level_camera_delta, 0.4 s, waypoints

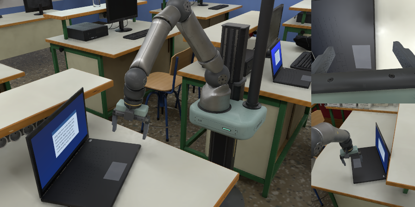R -107 599 951, -15 99 3, 96 15 -23, 110. Camera 731, -1 45 89, 100 1 0

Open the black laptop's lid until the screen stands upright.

R545474500503500512500
